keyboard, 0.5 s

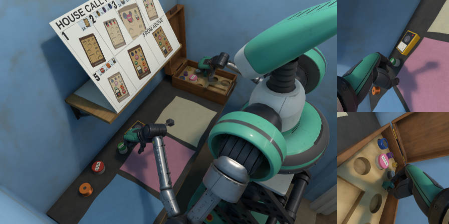R 197 847 1038, 24 87 44, -85 -3 52, 4, tips 16 32 124, 16 58 126, 7 44 63, -10 43 56, -22 42 51. L -160 826 512, -19 96 -18, 69 -1 -73, 18, tips 15 -24 124, 15 -70 125, 6 -43 74, -10 -40 66, -21 -39 60. Base. Camera 912, -2 76 65, 100 3 0

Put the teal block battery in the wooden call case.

R> f6 x4
